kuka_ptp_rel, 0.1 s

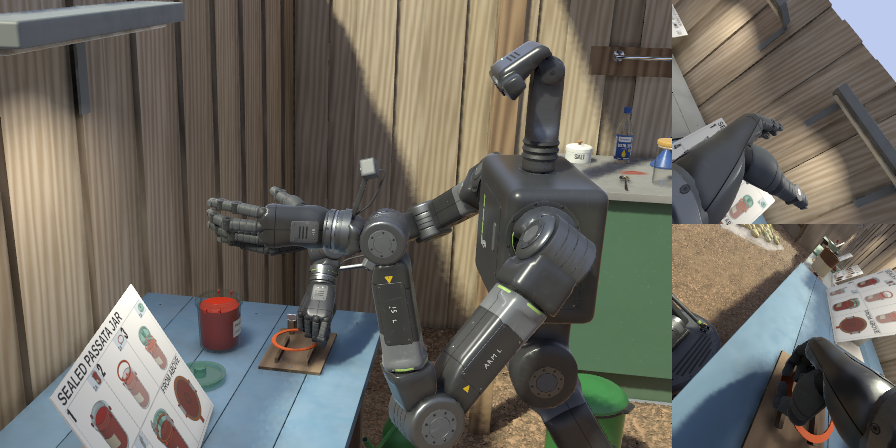R joints 29 53 -44 104 84 -63 -49, 382 -204 877, 0 0 -100, 19 98 0, 2, tips 17 33 107, 18 58 108, 6 43 70, -10 41 62, -21 40 56. L joints 37 17 12 131 30 -75 94, 499 250 1350, 69 -72 10, -73 -69 1, 96, tips 15 12 123, 21 -106 124, 4 -106 125, -13 -107 122, -28 -104 102. Torso joints 380. Base. Camera 368 1409 1692, 0 -95 -31, -100 0 2

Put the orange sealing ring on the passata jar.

R: PTP_REL {A1 3.60, A2 0.55, A3 0.07, A4 0.40, A5 2.23, A6 -2.61, A7 1.04}
R: GRIP(0.0)
